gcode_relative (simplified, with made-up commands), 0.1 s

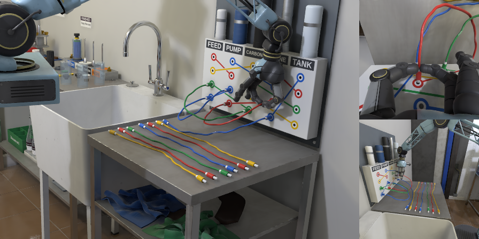R 908 15 992, 1 15 -99, -29 95 14, 0, tips 0 -13 156, 30 97 176, 0 10 159, -30 95 176. Base. Camera -33 -1335 1436, 40 87 -30, 91 -40 5

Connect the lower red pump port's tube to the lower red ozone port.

G91 G1 X2.2 Y0.6 Z-1.0 A0.0 B0.0 C0.0 S0.0
